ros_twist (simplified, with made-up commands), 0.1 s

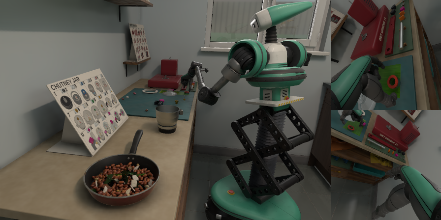R 471 -270 959, 0 0 -100, 90 43 0, 96, tips 15 -12 123, 21 106 124, 4 106 125, -13 107 122, -28 104 102. L 612 119 850, 8 10 -99, -97 25 -5, 49, tips 17 -4 121, 14 -94 124, 6 -43 74, -10 -40 66, -22 -39 60. Base. Camera -697 1223 1244, 78 -54 -32, -56 -83 3

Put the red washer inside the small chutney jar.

right_twist: {linear: {x: 0.000, y: 0.000, z: 0.000}, angular: {x: 0.00, y: 0.00, z: 0.00}}
right_gripper: {position: 0.096}
right_thumb: {thumb_x: 0.000, thumb_y: 0.000, thumb_z: 0.000}
right_index: {index_x: 0.000, index_y: 0.000, index_z: 0.000}
right_middle: {middle_x: 0.000, middle_y: 0.000, middle_z: 0.000}
right_ring: {ring_x: 0.000, ring_y: 0.000, ring_z: 0.000}
right_little: {little_x: 0.000, little_y: 0.000, little_z: 0.000}
left_twist: {linear: {x: 0.000, y: 0.000, z: 0.000}, angular: {x: 0.00, y: 0.00, z: 0.00}}
left_gripper: {position: 0.070}
left_thumb: {thumb_x: 0.019, thumb_y: 0.008, thumb_z: -0.004}
left_index: {index_x: 0.000, index_y: 0.000, index_z: 0.000}
left_middle: {middle_x: 0.000, middle_y: 0.000, middle_z: 0.000}
left_ring: {ring_x: 0.000, ring_y: 0.000, ring_z: 0.000}
left_little: {little_x: 0.000, little_y: 0.000, little_z: 0.000}
cmd_vel: {linear: {x: 0.000, y: 0.000}, angular: {z: 0.00}}
